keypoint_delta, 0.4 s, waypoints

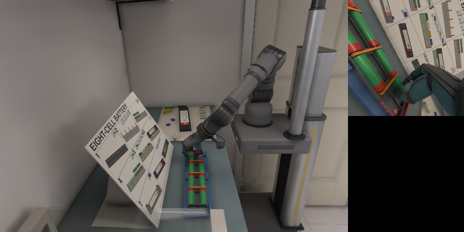R 38 494 727, 1 96 28, -100 0 5, 10, tips 13 23 104, 13 54 106, 5 37 55. Base. Camera 1389, -2 41 91, 100 6 0

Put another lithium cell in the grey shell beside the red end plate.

R500501500506499500494499501t500498500i500505500m500500506 B500500500
